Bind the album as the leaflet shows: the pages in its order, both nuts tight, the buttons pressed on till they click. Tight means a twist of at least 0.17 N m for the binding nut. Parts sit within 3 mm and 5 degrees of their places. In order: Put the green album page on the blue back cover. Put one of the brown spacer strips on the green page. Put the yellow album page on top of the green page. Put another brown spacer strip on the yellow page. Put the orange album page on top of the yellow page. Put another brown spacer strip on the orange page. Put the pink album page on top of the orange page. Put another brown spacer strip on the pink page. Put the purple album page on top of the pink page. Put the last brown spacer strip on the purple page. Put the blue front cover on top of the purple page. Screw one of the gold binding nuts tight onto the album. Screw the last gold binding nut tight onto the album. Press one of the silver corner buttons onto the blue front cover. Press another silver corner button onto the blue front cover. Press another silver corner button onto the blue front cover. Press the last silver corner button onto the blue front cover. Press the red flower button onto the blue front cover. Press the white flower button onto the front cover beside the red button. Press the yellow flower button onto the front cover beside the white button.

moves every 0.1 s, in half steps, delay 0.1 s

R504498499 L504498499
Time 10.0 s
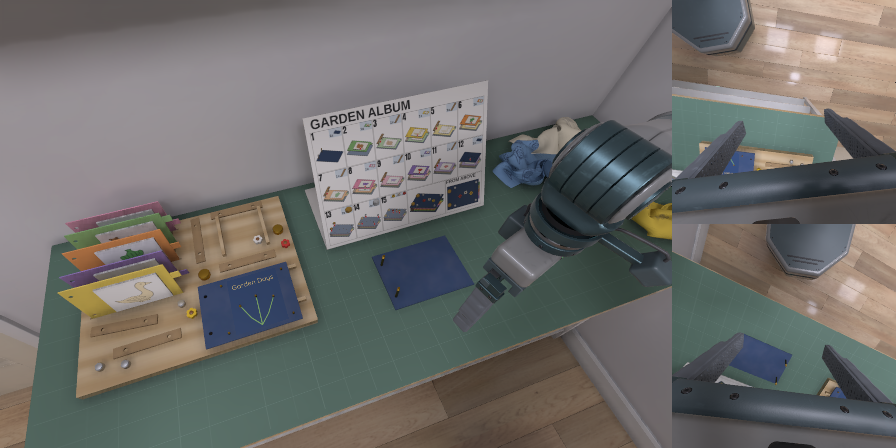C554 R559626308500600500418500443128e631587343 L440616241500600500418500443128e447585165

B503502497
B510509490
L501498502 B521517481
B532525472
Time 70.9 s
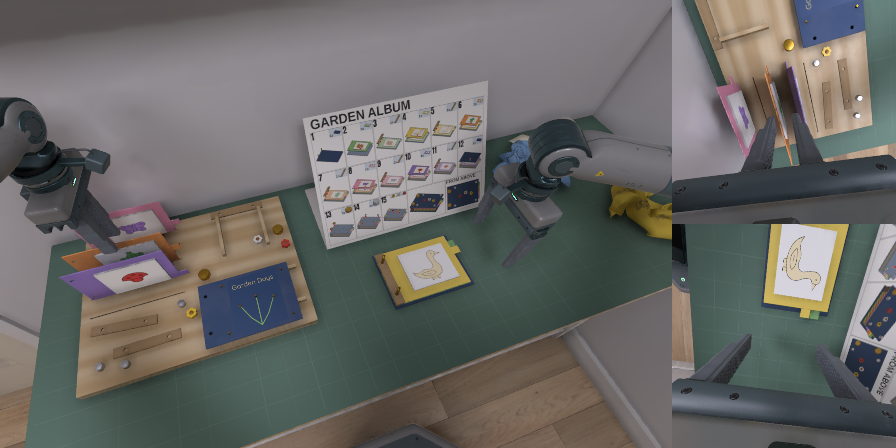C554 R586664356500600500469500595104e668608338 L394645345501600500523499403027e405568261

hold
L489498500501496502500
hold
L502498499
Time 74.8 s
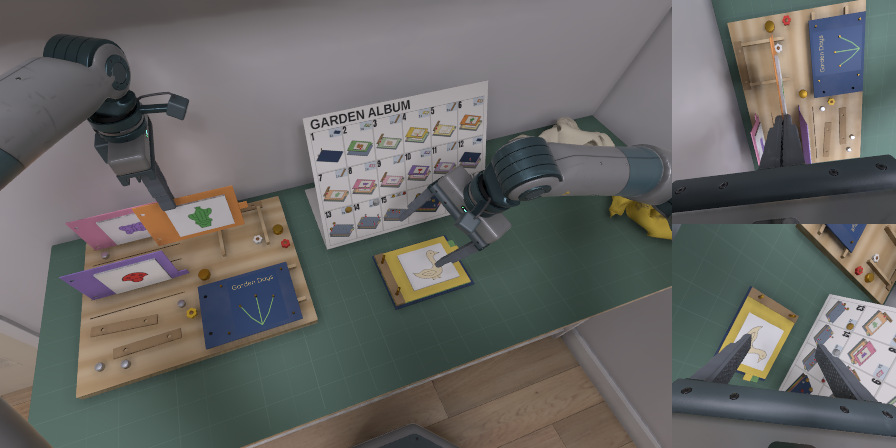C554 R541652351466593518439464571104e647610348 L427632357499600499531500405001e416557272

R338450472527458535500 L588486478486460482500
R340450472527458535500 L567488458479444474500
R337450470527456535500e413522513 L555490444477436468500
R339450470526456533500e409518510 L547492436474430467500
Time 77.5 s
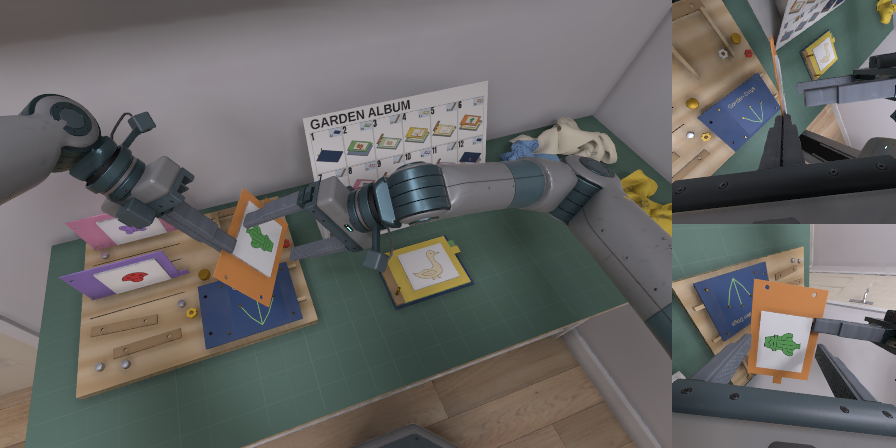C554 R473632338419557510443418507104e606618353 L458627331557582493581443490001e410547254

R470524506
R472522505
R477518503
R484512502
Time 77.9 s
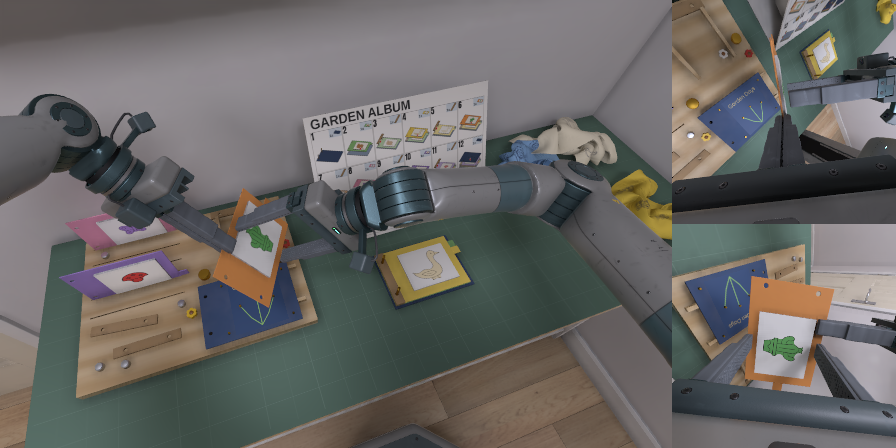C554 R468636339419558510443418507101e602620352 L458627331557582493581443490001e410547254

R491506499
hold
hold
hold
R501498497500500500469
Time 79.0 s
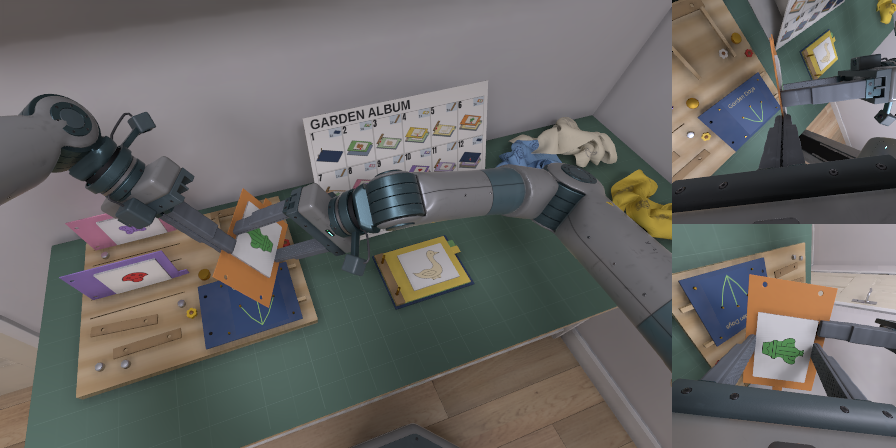C554 R466637340419557510443418507089e600621352 L458627331557582493581443490001e410547254

hold
hold
hold
L495488498
R504496499 L483470500
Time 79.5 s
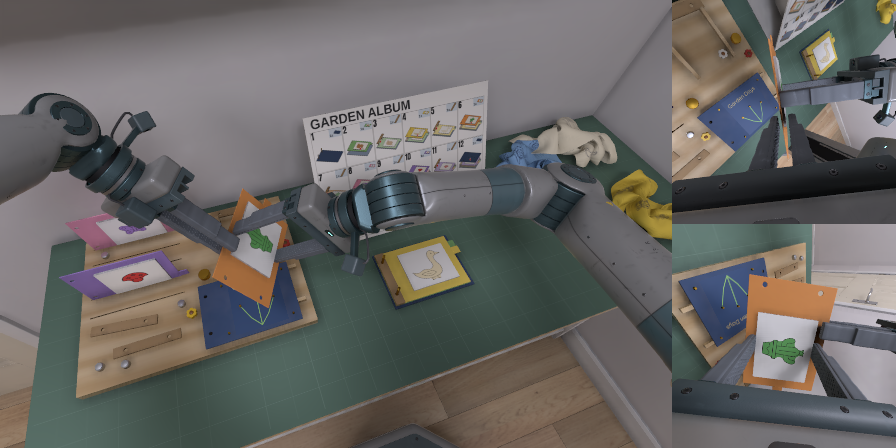C554 R466637339419558510443418507089e600621352 L458627331557582493581443490016e410547254

L473456502
L471452503
R513502501497502499500 L477460501
R532508504493510494500
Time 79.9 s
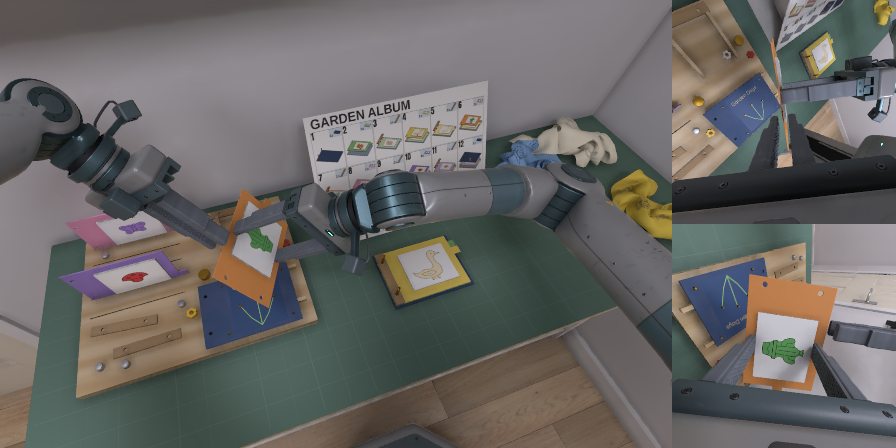C554 R466637339419558510443418507089e600621352 L454622332557582493581443490016e410546253

R562518510488520486500 L496488500
R594528514480532478500
R621536518475540471500 L494504496501506504500e495518509
R635542519471544466500 L479520491505516507500e487532505
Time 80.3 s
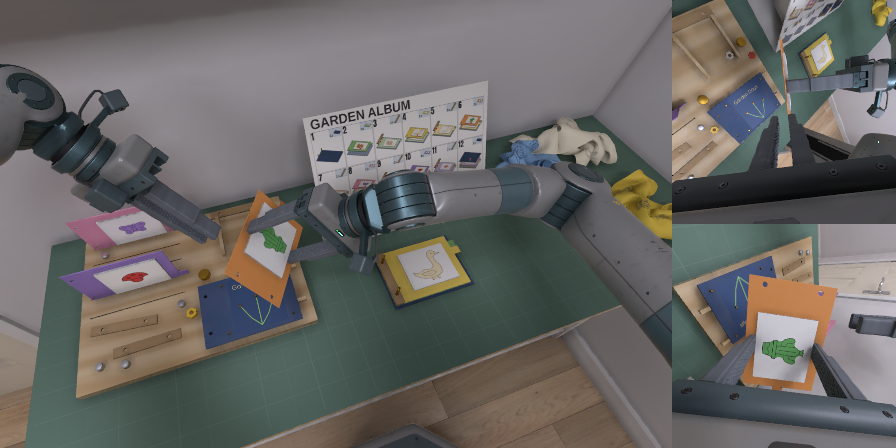C554 R474639341424563514439423517089e604621352 L452619332557582493581442490016e410546253

R642544521471546464500 L454542482512530513500e474554504
R644544520470548463500 L427566473518548519500e463576500
R647544518470548463500 L403586468522560523500e458588493
R647542518470548463500 L388598463526570528500e459590489
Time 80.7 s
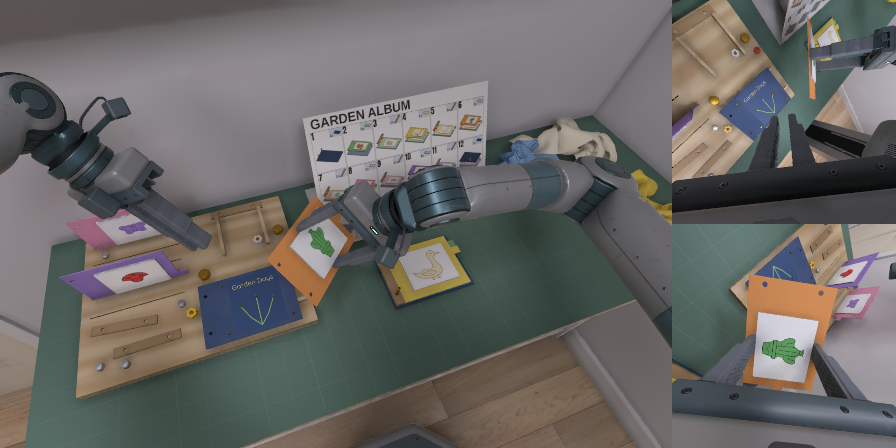C554 R496647344441578520434439545089e614618353 L446624330551585489582448476016e406552252

R649542518470548463500 L380602464527574530518
R649540516470548463500 L380602464528576532500
R650540513470548463500e558480494 L378602465528576532500e470560467
R650540513470548463500 L379602467528576532500e468562457
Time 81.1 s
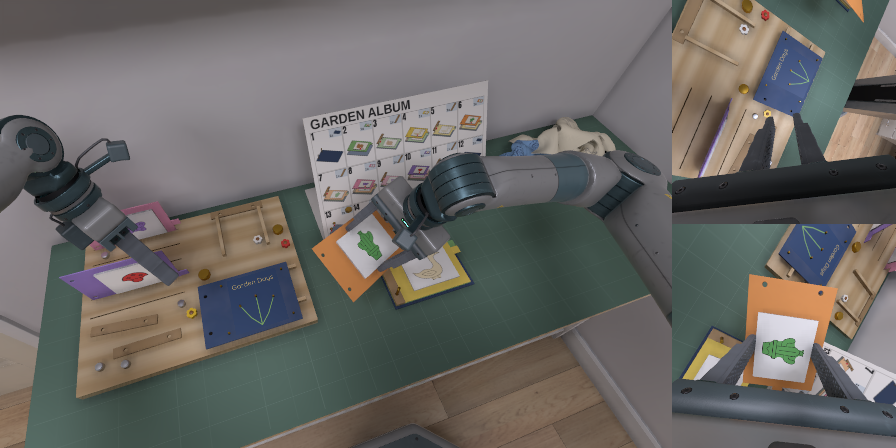C554 R519654347464592518440462570089e624615353 L427641324532594486571467438034e400565249

R649540511470548463500 L379602467528576532500
R646538510470548463500 L380600470527574530500
R629540509473542465500 L399590474524564527500
R597540506481532473500 L426576482517548521500
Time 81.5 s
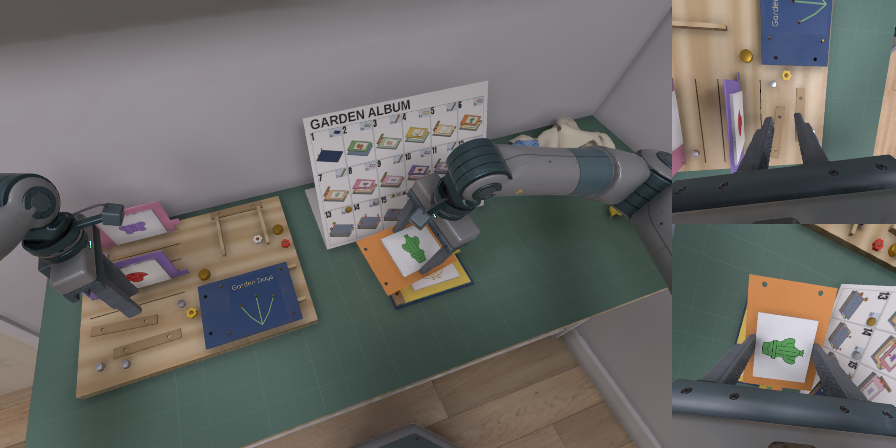C554 R543661350487599508456487589089e634613351 L407658319510599493541489410034e394575240

R562536503489520483500 L457552489512530513500
L481530495
hold
R506502498 L501500497501500502500
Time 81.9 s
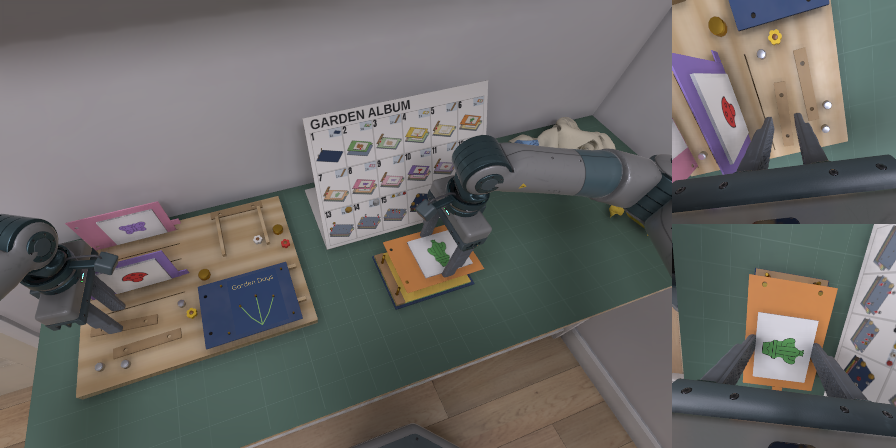C554 R556667351500600501469499595089e640615350 L397669317501600500521499402034e392581234

hold
hold
hold
L502498499
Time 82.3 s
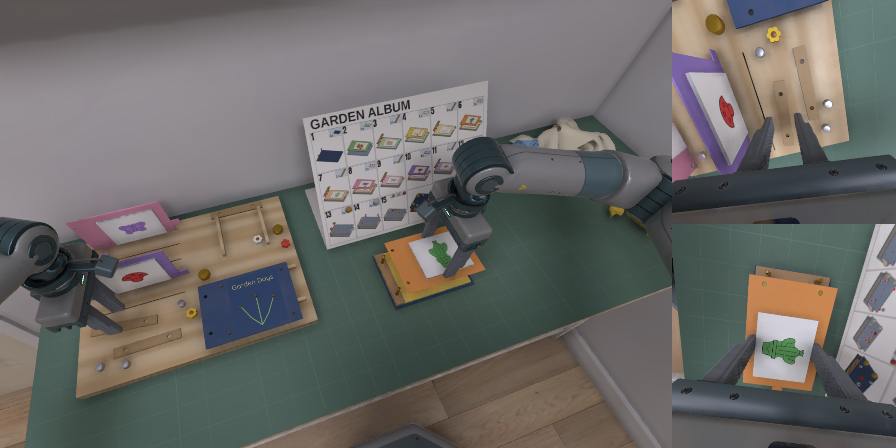C554 R556667351500600501469500595089e640615350 L397669317500600500521500402034e392581234

R500498500
L500500500
hold
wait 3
R489500494e485486506 L503512497
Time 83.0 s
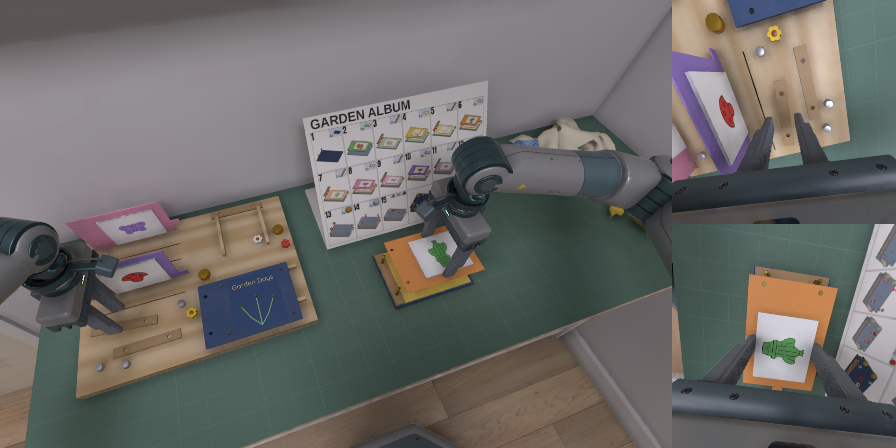C554 R556667351500600501469500595089e640615350 L396670317500600500521500402034e392581234

R479502491499500498500e478476511 L504528494
R475504491e470476512 L504540494
R482506492 L503538497
R490508496 L504526499
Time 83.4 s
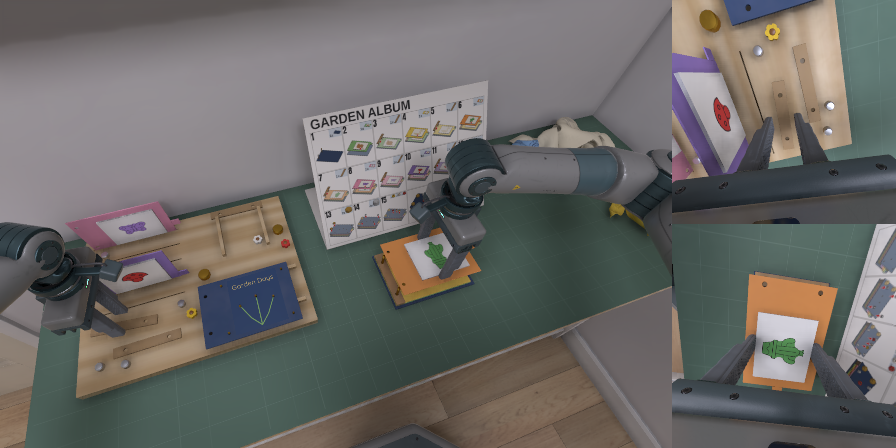C554 R553668350501600500469500595089e637612351 L397673316500600500521500402034e392582234

R499508496
R501510497
R503510497
R502506499
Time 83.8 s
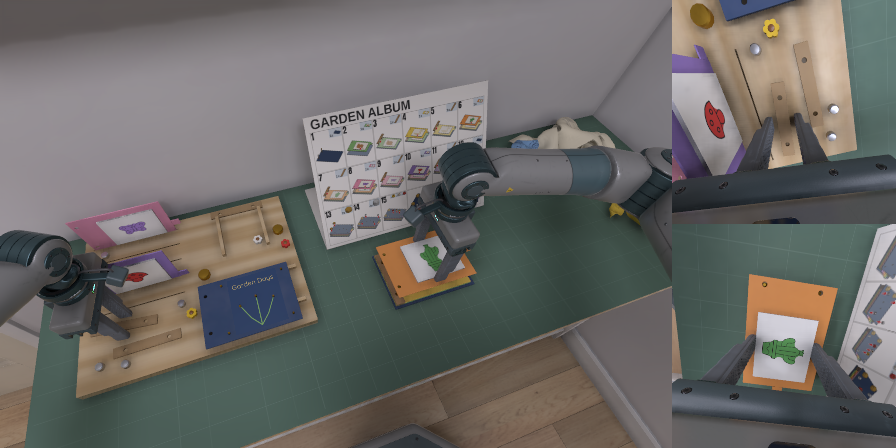C554 R552669349501600500469500595089e635612351 L397677316500600500521500402034e392583235

hold
hold
L501496497500500500466
hold
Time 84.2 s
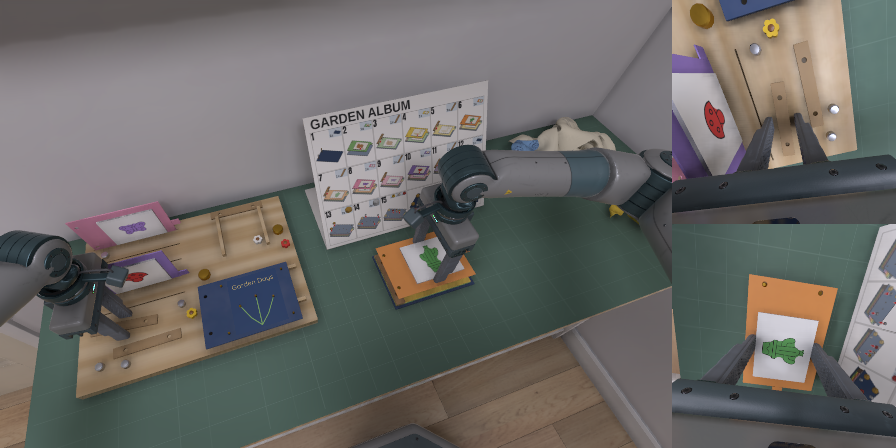C554 R552670349501600500469500595089e636613351 L397677316500600500521500402034e392583235

hold
L502498499
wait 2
R502500499
R503502497
R503504497
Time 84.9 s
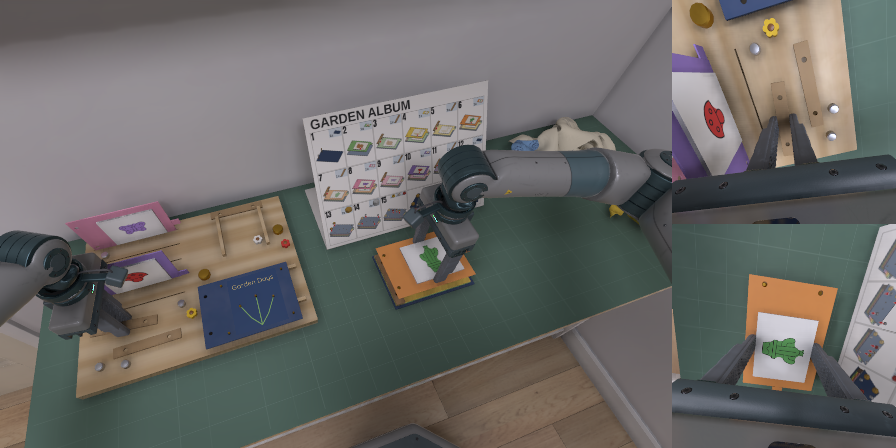C554 R552670349501600500469500595089e636613351 L397677316500600500521500402019e392583235

R503506497
R502506499
R502506499
R502506499
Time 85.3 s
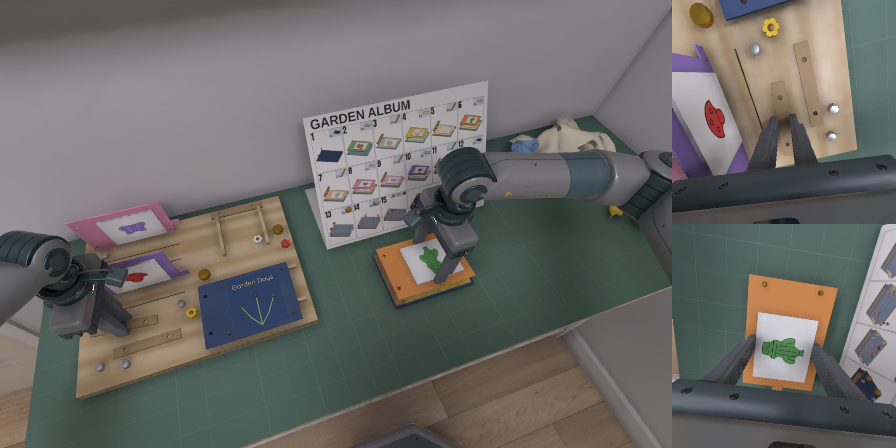C554 R552671349501600500469500595089e636613351 L397677316500600500521500402019e392583235

R502508499
R502510499
R502510499
R502510499
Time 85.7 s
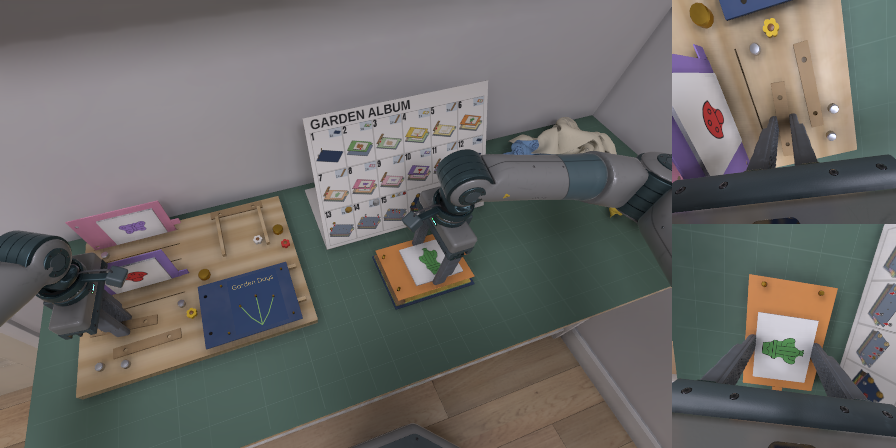C554 R552673349501600500469500595089e636614351 L397677316500600500521500402019e392583235

R502510499
R504510499
R504510499
R504510499
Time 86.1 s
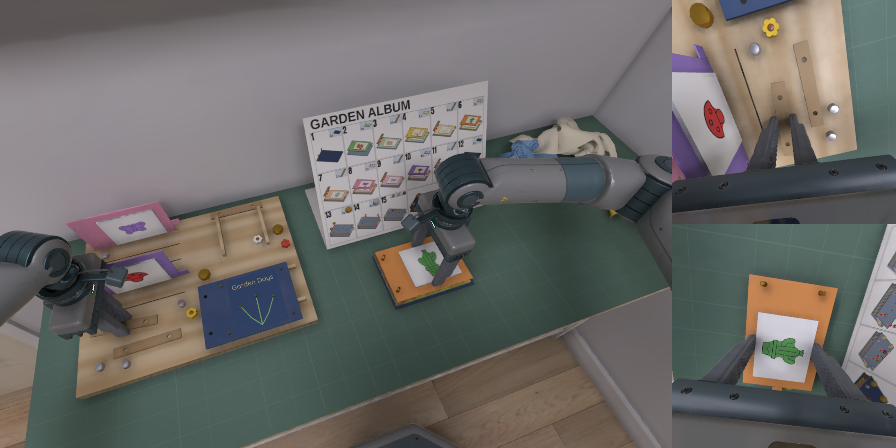C554 R552675349501600500469500595089e636615351 L397677316500600500521500402019e392583235

R502510499
R502508499
hold
R501502497
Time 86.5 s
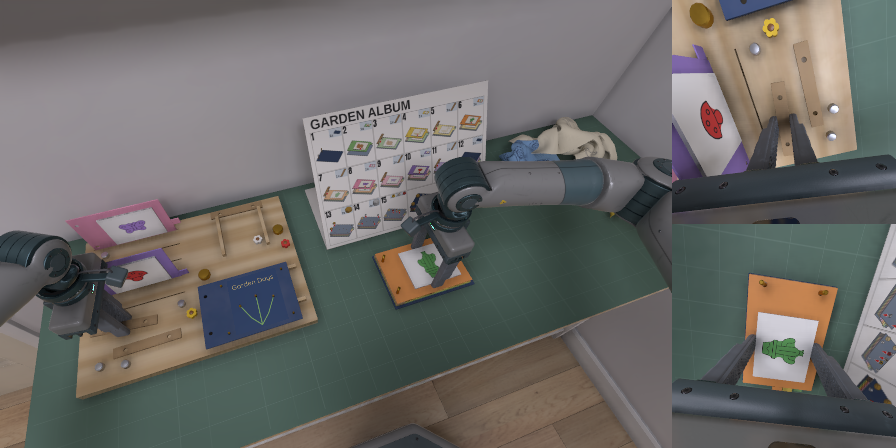C554 R552677349501600500469500595089e636616350 L397677316500600500521500402019e392583235

hold
hold
hold
R502498499500500500514
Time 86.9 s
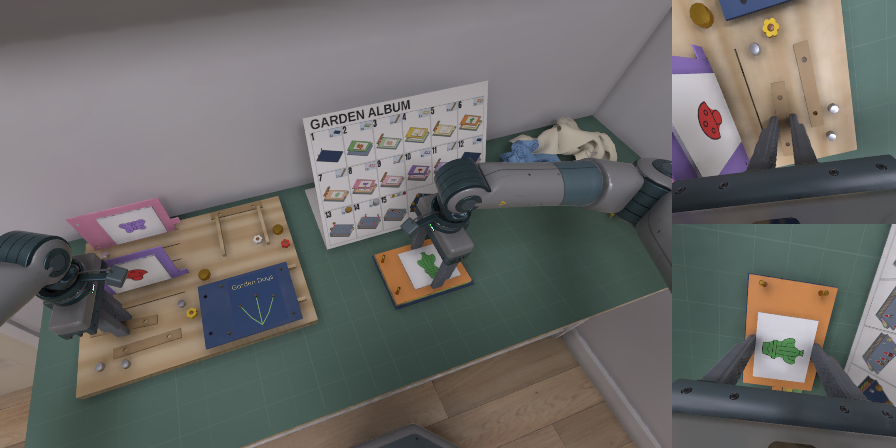C554 R552677349501600500469500595089e636617350 L397677316500600500521500402019e392583235

R502498499500500500510
hold
hold
R504496499 L504494499
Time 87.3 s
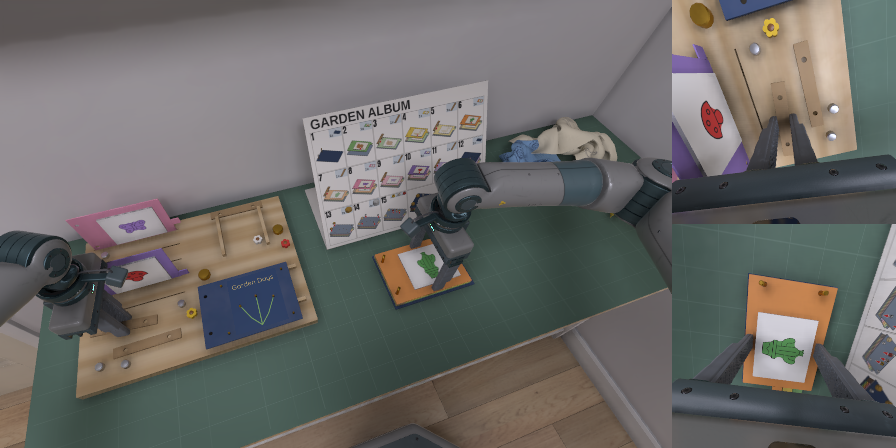C554 R552677349501600500469500595099e636617350 L397677316500600500521500402019e392583235

R511480500 L512474502500502500500
R523460504 L526452505500506500500
R554452511 L567450512500520500500e509474522
R588456516 L613464519500536500500e515472542
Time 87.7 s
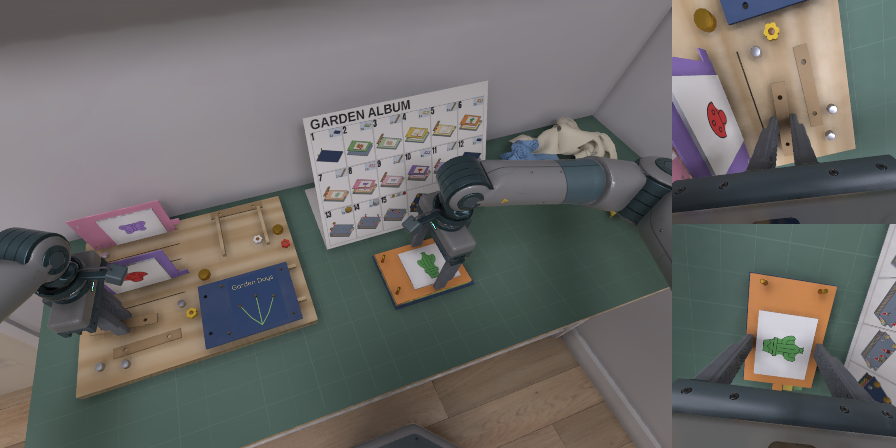C554 R553675350501600500469500595099e637615350 L398674317500600500520500402019e392582235

R614464521 L650482526500548500500e521474563
R624468524499500503505 L665488529500552500500e527478578
R621470523 L669490529500554500500e533480588
R612472522 L666492528499554498500e537484593
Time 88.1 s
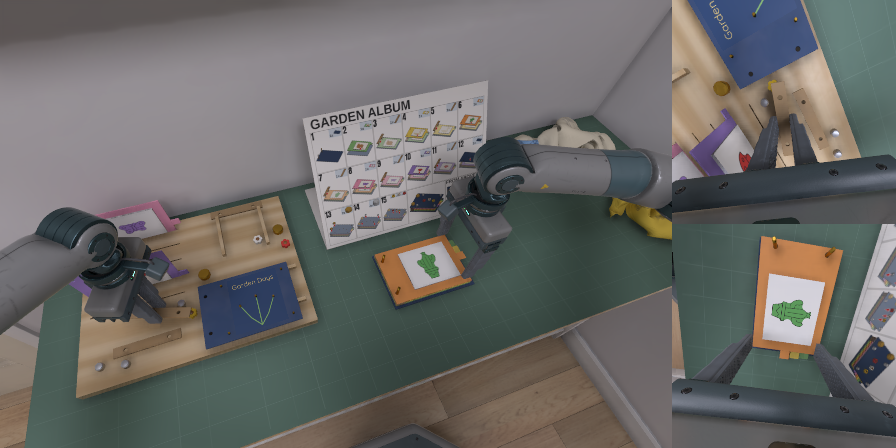C554 R568668353500600500469500595104e652611346 L418670321499600500497500400019e395578242

R591476517 L666492528499554498500e545484601
R565482513 L667492530499554498500e554484608
R537490507 L667492530499554498500e565482614
R518494501 L667492530499554498500e571486614
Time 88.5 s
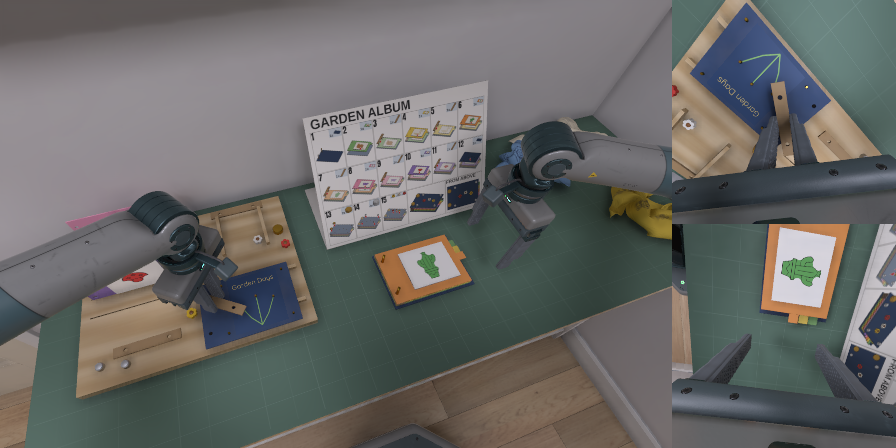C554 R584664356499600500469500595104e667607338 L445669326499600500467499406019e401575258

L666492528501554497500e580488612
L666494528501554497500e588492613
L666492528501554497500e596492610
L666492528500554500500
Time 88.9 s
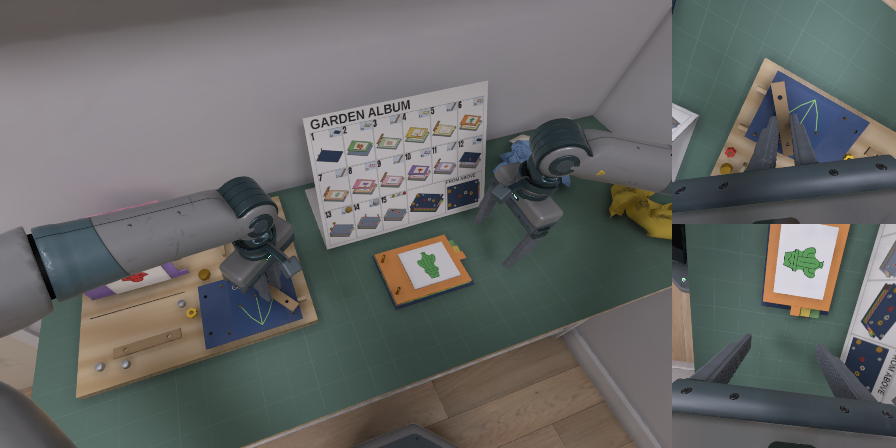C554 R587664357500600500469500595104e669607337 L472668331499600500440499420019e414572276

L666492528500554500500
L666492528502554499500
L665492529501552497500e623506591
L660492528501552497500e623510582
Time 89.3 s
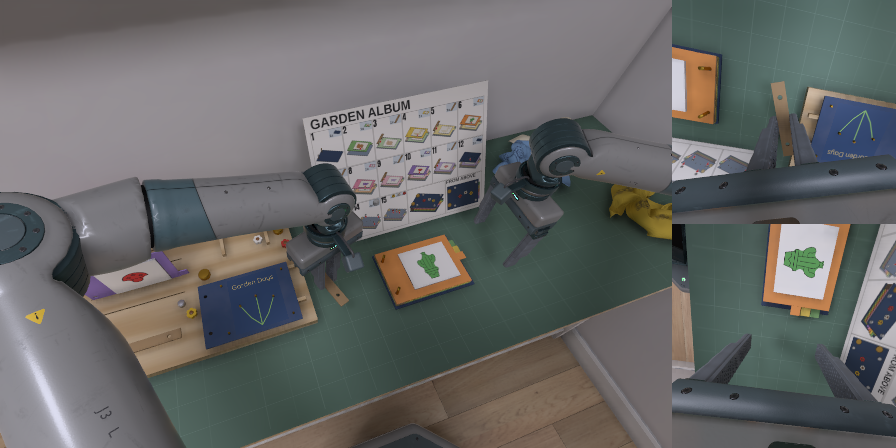C554 R587664357500600500469500595104e669607338 L500667336499600499418499442019e432571294

L636500521501544497500e610510566
L605510514501534497500
L561510508502520499500
hold
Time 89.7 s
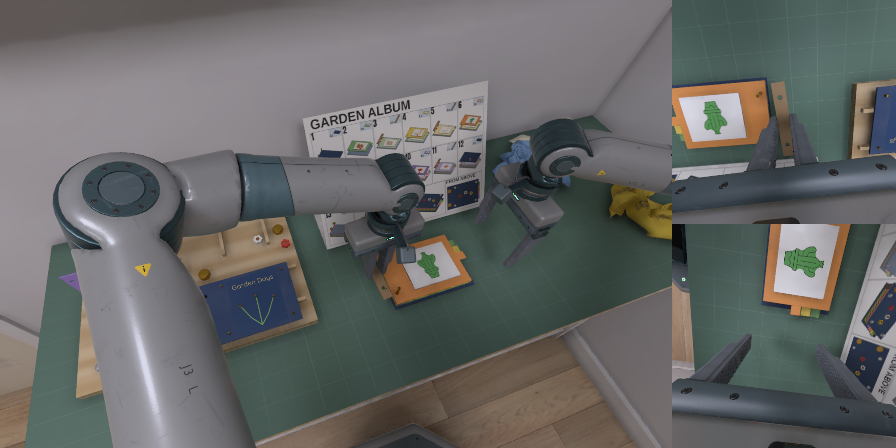C554 R587664357500600500469500595104e669607338 L523667340499600499406499465019e451572306

hold
hold
hold
hold
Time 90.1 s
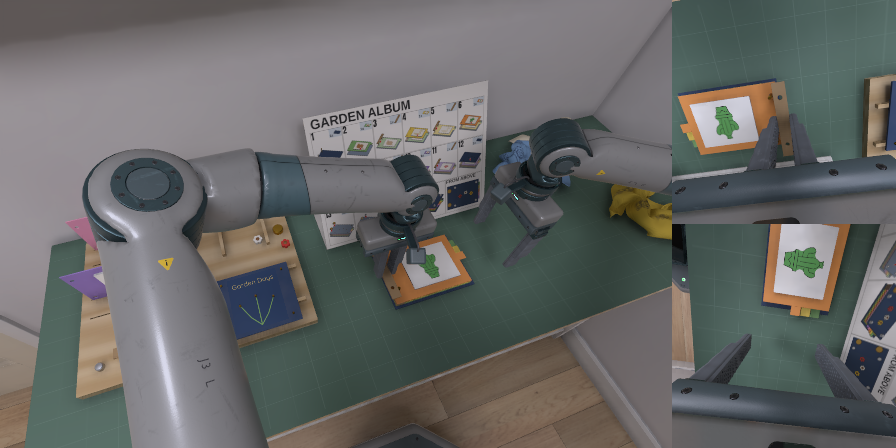C554 R587664357500600500469500595104e669607338 L527668341500600500405500469019e454573308

hold
hold
R497498497 L497498497
L495498498
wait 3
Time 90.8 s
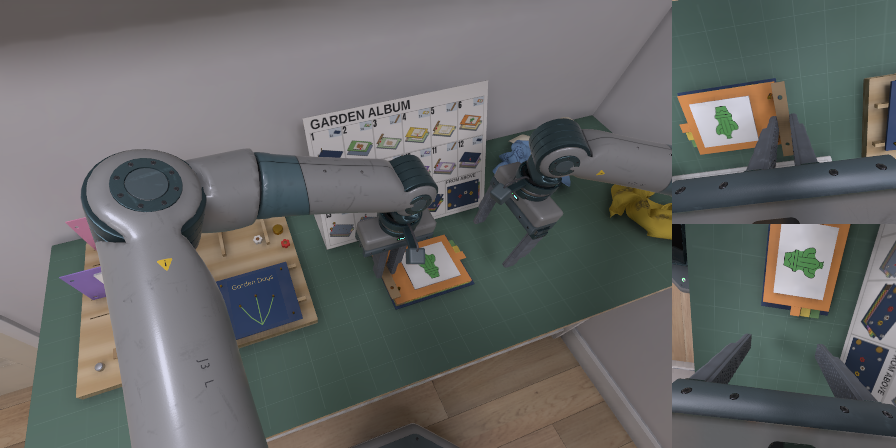C554 R586664357500600500469500595104e668607338 L527668341500600500405500469019e453573307

hold
L512500502499500498500
L524502506
L528506506
L524508506500502500500
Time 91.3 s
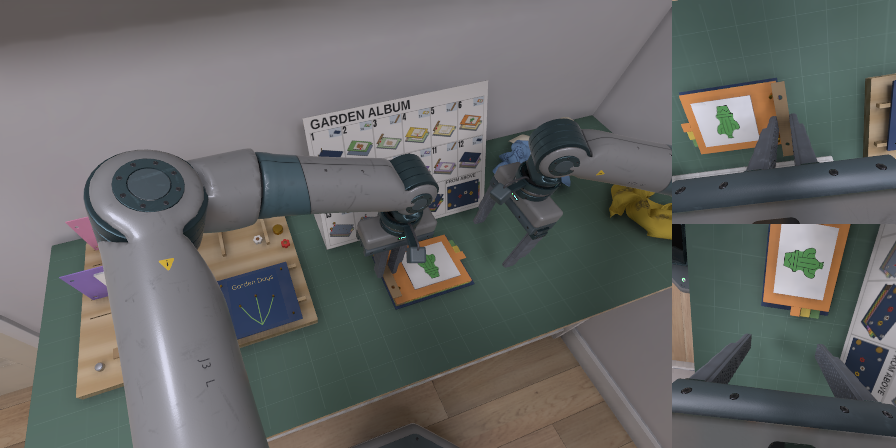C554 R586664357500600500469500595104e668607338 L528668342500600500405500469019e454574308

L514508503
L504508500
L499510498
L499510496
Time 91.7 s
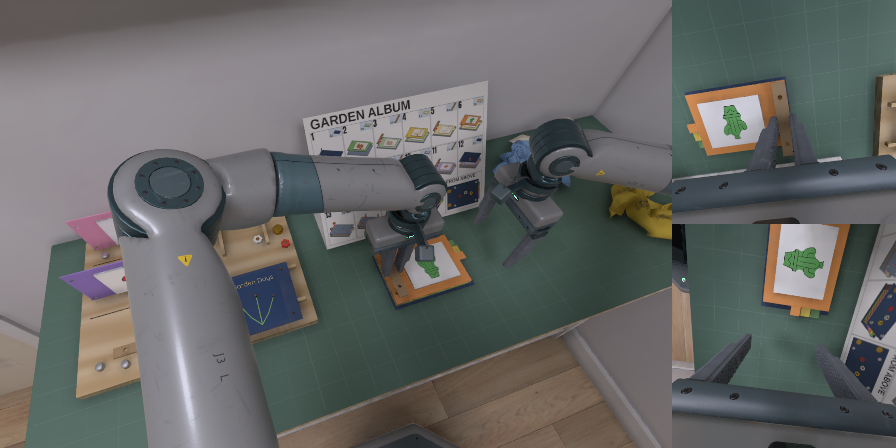C554 R586664357500600500469500595104e668607338 L531669343500600499405500470019e457575310

hold
hold
hold
hold
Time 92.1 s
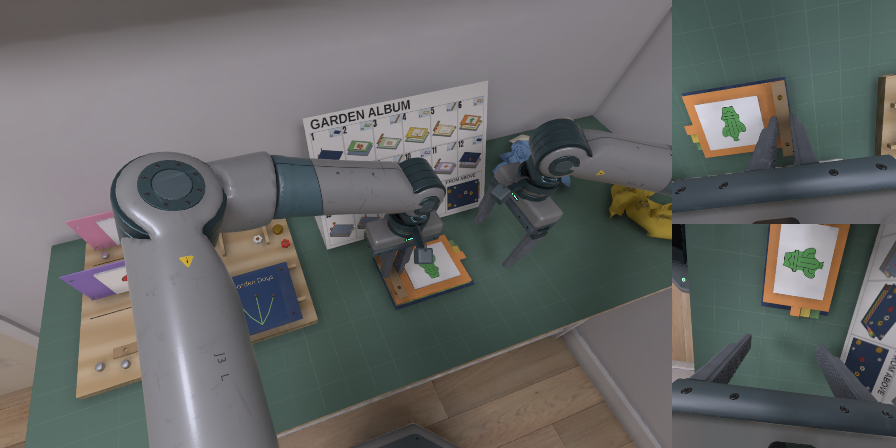C554 R586664357500600500469500595104e668607338 L531671343500600499405500470019e457576310

L499500498
L499504498
L499506498499498498500
L499506498
L499506498
L499506498500500500500
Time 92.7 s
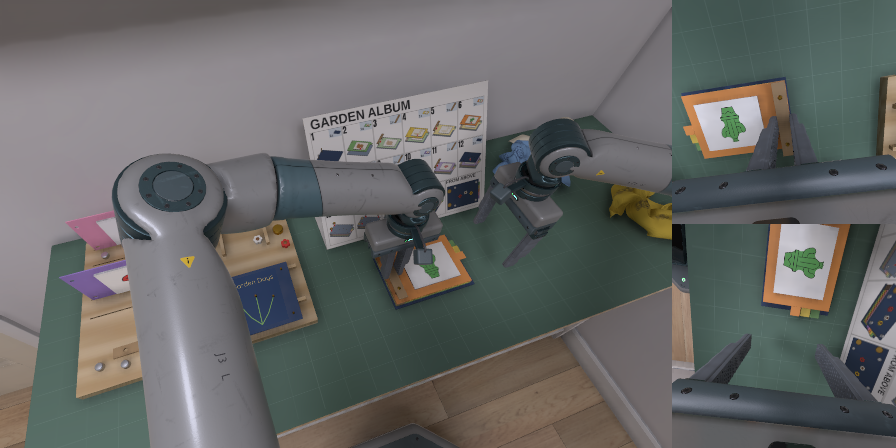C554 R586664357500600500469500595104e668607338 L531672343501600499405500469019e457577310

L499506498
L499508498
L499510498
L499512496
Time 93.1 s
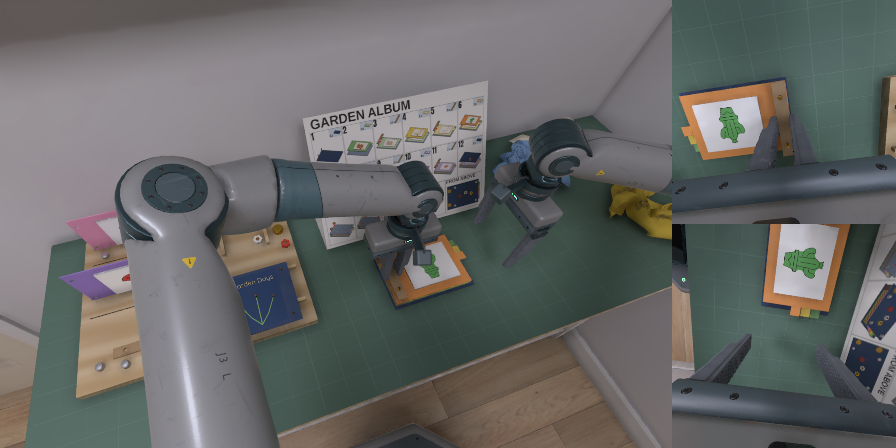C554 R586664357500600500469500595104e668607338 L531673343501600499405500469019e457578310

L499512496
L499510496
L499510498
L499510498
